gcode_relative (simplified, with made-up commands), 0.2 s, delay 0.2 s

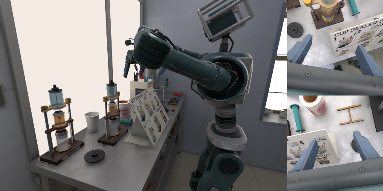R 420 -327 361, 57 0 -82, 1 -100 1, 68. L 444 134 407, 39 -21 -90, -49 -87 -1, 85. Base. Camera 113 872 508, 34 -91 -26, -94 -35 0

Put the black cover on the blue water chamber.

T2 G91 G1 X-0.5 Y0.5 Z0.1
